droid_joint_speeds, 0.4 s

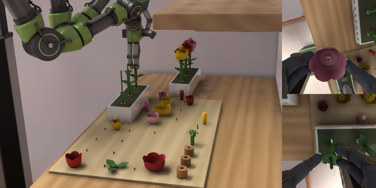R joints -52 19 90 26 -79 140, 379 242 162, -1 0 -100, 7 -100 0, 23, tips 0 -21 145, 12 19 146, -12 19 147. L joints 44 -3 138 38 -110 136, 356 400 262, 0 1 -100, 94 -35 0, 51, tips 0 34 146, 12 -34 146, -12 -34 147. Torso joints 768. Base. Camera 797 -1203 546, -25 91 -32, 97 25 -4

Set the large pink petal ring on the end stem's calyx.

[0.00, 0.03, 0.12, -0.01, -0.14, 0.07, 0.81, 0.000, 0.000, 0.000, 0.000, 0.002, 0.000, 0.000, 0.002, 0.000, 0.00, 0.00, 0.00, 0.00, 0.00, 0.00, 0.71, 0.000, 0.000, 0.000, 0.000, 0.000, 0.000, 0.000, 0.000, 0.000, 0.000, 0.000, 0.000, 0.000]
